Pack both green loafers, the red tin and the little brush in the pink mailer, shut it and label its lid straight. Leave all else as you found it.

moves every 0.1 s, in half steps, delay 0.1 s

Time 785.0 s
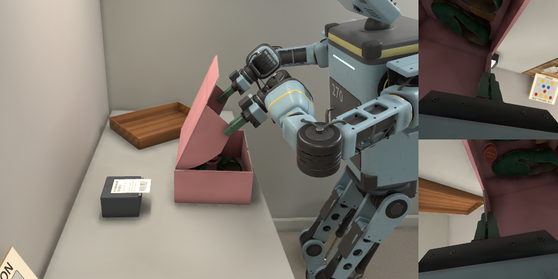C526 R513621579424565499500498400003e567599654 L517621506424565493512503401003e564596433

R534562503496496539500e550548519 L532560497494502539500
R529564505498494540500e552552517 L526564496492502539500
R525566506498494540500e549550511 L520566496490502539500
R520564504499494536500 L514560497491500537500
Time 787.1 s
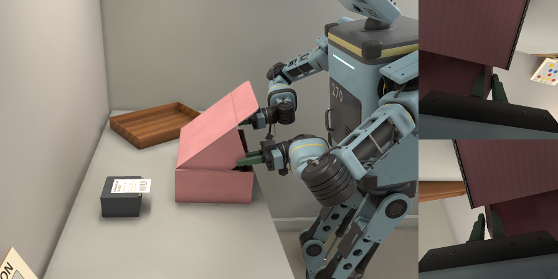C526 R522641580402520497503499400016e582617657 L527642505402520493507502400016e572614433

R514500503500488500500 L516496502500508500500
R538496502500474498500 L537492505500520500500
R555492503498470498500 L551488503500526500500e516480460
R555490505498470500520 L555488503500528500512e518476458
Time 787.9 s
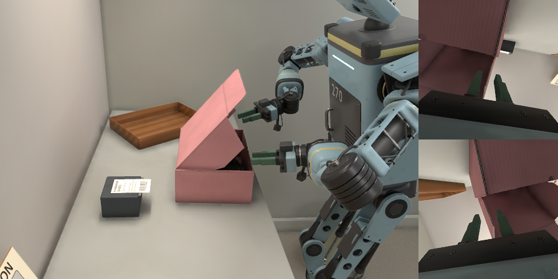C526 R533637586409520464537500407036e599598675 L537638501405520522477500403028e581603415

R456448520546442514500 L418506438462514528500e525458469
R460446506542436518500 L401508453457514530500e511482489
R476452500534440517500 L408508467458512526500e504494496
R492468499521462510500 L444502481473508517500e498496502
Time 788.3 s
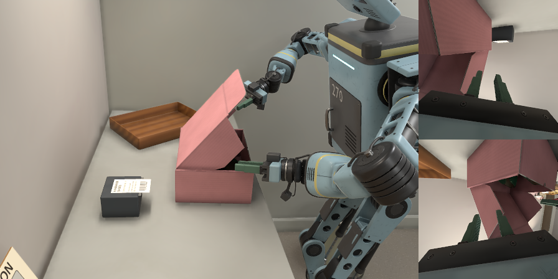C526 R526626591428527436569529434036e610581682 L522638488406509533466471410028e589592406

R500486496506482503500 L477502492487504507500
R502492496500490502500e500508498 L490500499494502505500
R500492498498492504500e504514500 L490502499494502503500e496506500
R500490498500492504500e504510500 L490502499494502503500e496496502
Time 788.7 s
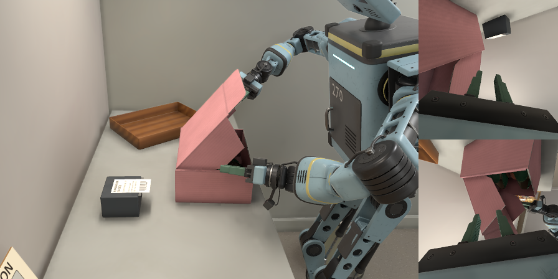C526 R524621591440530426579538452036e611580682 L514638486407506536466456417028e589592406

R500484498500492504500e504504500 L488494497494502505500e497488506
R498490498500492504500e500506498 L490500499496502502500
R498496498500492502500 L490508499496502500500
R500492496500492504500 L490502497494502503500
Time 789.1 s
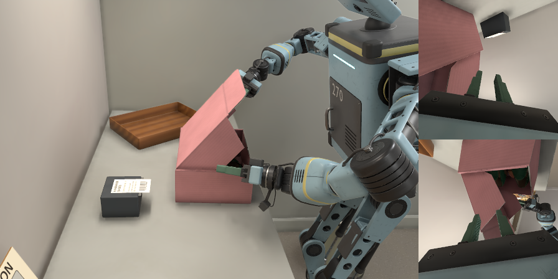C526 R524619591444529423580541457036e611581682 L512638485407505537465452419028e588591406

R500492498500492504500 L488500497494502503500
R500492498500492504500 L488500497494502503500
R500490498500492504500 L490500499494502503500
R500492498500492502500 L490502497494500503500
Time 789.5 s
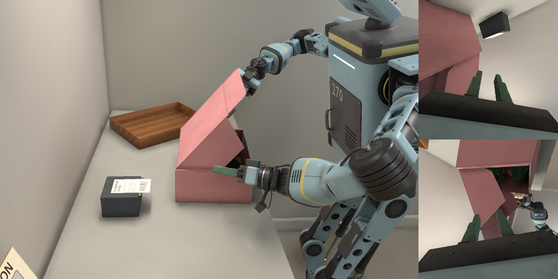C526 R524617590448528419582543462036e611582682 L509638485408505538465448422028e587591407

R498490498502492502500 L488502497494500503500
R500490500502492504500 L488500497494502503500
R500492500500492504500 L490500499494502505500
R500492498500492502500 L490502499494502505500
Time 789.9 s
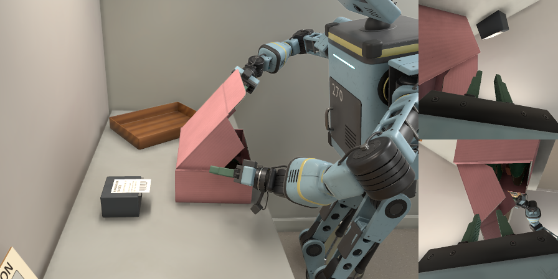C526 R524615590452528417583545467036e610582681 L507639485408505539465444425028e586590407

R500492498500492502500 L490502499494502503500
R498490498500490504500 L484500498492504503500
R497466494493468515500 L451506495475510510500e475488514
R499436488485442528500 L413512494454516519500
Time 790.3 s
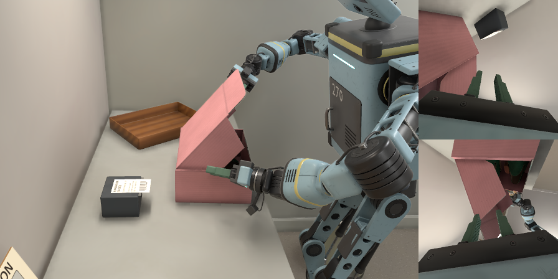C526 R524613590457527414584547473036e609583681 L504639484409504540466440428028e585590408

R499426490473434535500 L391516494440518522500e455494536
R501432492465438533500 L387516495434520520500e454496543
R504460496474460521500 L393520494429518517500e445488552
R504486498 L397518494429516517500e445488558
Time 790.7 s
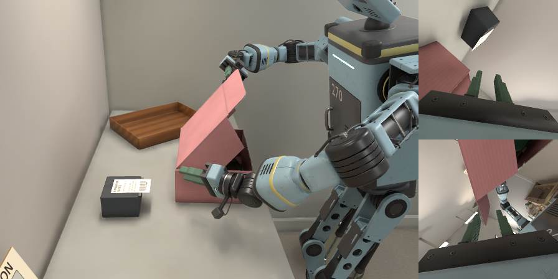C526 R524599588495505400577564499036e597595675 L483642484414509550470412464028e576589416

R504496500498498502500 L433510496453510511500e466496539
L476502496
hold
hold
